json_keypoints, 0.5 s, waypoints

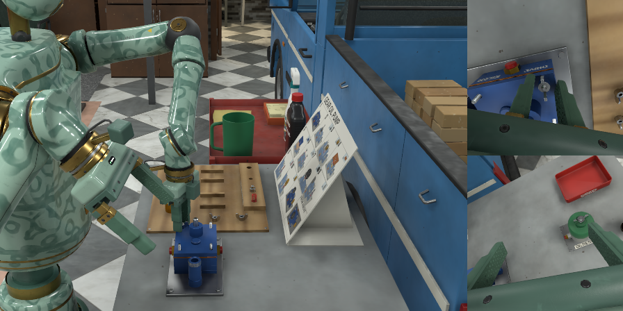R 352 -431 345, 68 -2 -73, -15 -98 -12, 110. L 359 25 68, 1 -1 -100, 43 90 0, 28. Base. Camera 438 -1152 763, 3 91 -40, 100 -3 1
{"right": {"points": [270.2, -428.4, 432.7, 361.8, -366.9, 352.5, 342.0, -494.5, 337.4]}, "left": {"points": [358.2, 25.9, 188.4, 369.9, 46.7, 68.3, 349.1, 3.4, 68.4]}, "base": [0.0, 0.0, 0.000]}

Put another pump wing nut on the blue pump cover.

{"right": {"points": [270.2, -428.4, 432.7, 361.9, -366.9, 352.4, 342.1, -494.5, 337.4]}, "left": {"points": [358.9, 27.8, 222.4, 368.5, 48.8, 102.2, 353.1, 3.2, 102.6]}, "base": [0.0, -0.1, 0.000]}
